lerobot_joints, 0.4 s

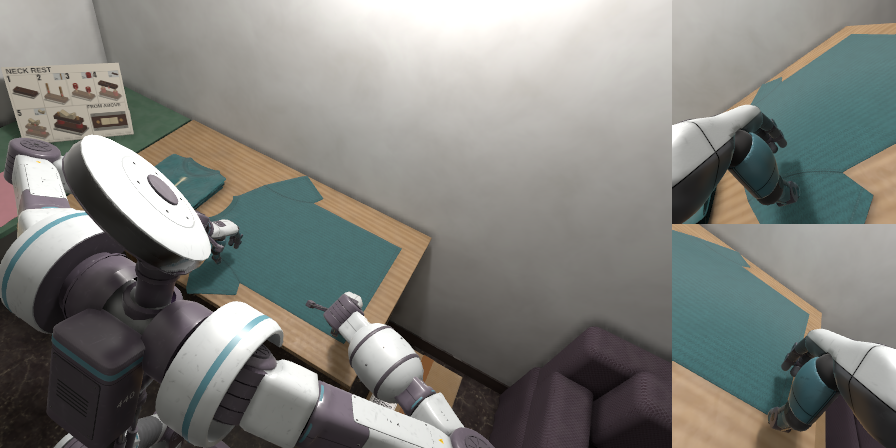R joints 66 70 -72 134 26 -67 72, 531 -251 842, -1 0 -100, 100 2 -1, 69, tips 22 14 153, 29 104 155, 6 103 154. L joints 89 66 -95 138 25 -73 85, 525 206 869, 1 0 -100, -100 -1 -1, 65, tips 22 -16 154, 29 -102 155, 6 -102 155. Torso joints 478. Base. Camera -182 -416 2027, 65 24 -72, 48 -86 15
{"right_j1.pos": 65.8, "right_j2.pos": 70.4, "right_j3.pos": -72.1, "right_j4.pos": 134.4, "right_j5.pos": 25.6, "right_j6.pos": -66.9, "right_j7.pos": 72.5, "right_grip.pos": 58, "right_thumb_x.pos": 21.8, "right_thumb_y.pos": 13.9, "right_thumb_z.pos": 153.1, "right_index_x.pos": 29.5, "right_index_y.pos": 103.9, "right_index_z.pos": 154.7, "right_middle_x.pos": 6.1, "right_middle_y.pos": 102.8, "right_middle_z.pos": 154.4, "left_j1.pos": 88.9, "left_j2.pos": 66.2, "left_j3.pos": -95.4, "left_j4.pos": 138.1, "left_j5.pos": 24.6, "left_j6.pos": -72.7, "left_j7.pos": 85.0, "left_grip.pos": 54, "left_thumb_x.pos": 21.5, "left_thumb_y.pos": -16.4, "left_thumb_z.pos": 153.7, "left_index_x.pos": 29.4, "left_index_y.pos": -101.6, "left_index_z.pos": 154.9, "left_middle_x.pos": 6.1, "left_middle_y.pos": -101.6, "left_middle_z.pos": 154.8, "t1.pos": 478.1, "forward.pos": 0.0, "left.pos": 0.0, "turn_left.pos": 0.0}

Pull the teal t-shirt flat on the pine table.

{"right_j1.pos": 65.2, "right_j2.pos": 70.1, "right_j3.pos": -72.3, "right_j4.pos": 133.7, "right_j5.pos": 24.6, "right_j6.pos": -66.3, "right_j7.pos": 72.7, "right_grip.pos": 46, "right_thumb_x.pos": 20.9, "right_thumb_y.pos": 20.4, "right_thumb_z.pos": 153.1, "right_index_x.pos": 29.5, "right_index_y.pos": 96.6, "right_index_z.pos": 154.8, "right_middle_x.pos": 6.2, "right_middle_y.pos": 94.6, "right_middle_z.pos": 154.5, "left_j1.pos": 84.6, "left_j2.pos": 70.1, "left_j3.pos": -96.8, "left_j4.pos": 141.0, "left_j5.pos": 18.8, "left_j6.pos": -71.3, "left_j7.pos": 86.5, "left_grip.pos": 43, "left_thumb_x.pos": 21.6, "left_thumb_y.pos": -22.9, "left_thumb_z.pos": 153.7, "left_index_x.pos": 29.4, "left_index_y.pos": -93.4, "left_index_z.pos": 154.9, "left_middle_x.pos": 6.1, "left_middle_y.pos": -92.4, "left_middle_z.pos": 154.8, "t1.pos": 478.1, "forward.pos": -0.1, "left.pos": 0.0, "turn_left.pos": 0.0}
